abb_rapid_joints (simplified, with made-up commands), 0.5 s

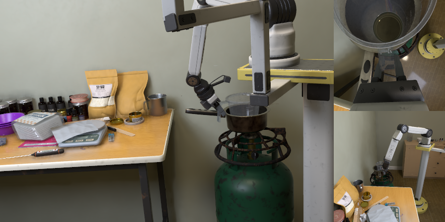R joints 30 74 84 -55 42 -33, 448 -319 754, -35 -43 -83, -78 63 0, 22. Camera -294 1099 1247, 56 -78 -28, -83 -55 -9
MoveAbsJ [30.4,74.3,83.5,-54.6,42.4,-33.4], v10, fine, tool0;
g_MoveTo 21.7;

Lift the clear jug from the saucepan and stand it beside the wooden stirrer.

MoveAbsJ [30.4,74.4,83.5,-54.6,42.4,-33.5], v10, fine, tool0;
g_MoveTo 0.0;
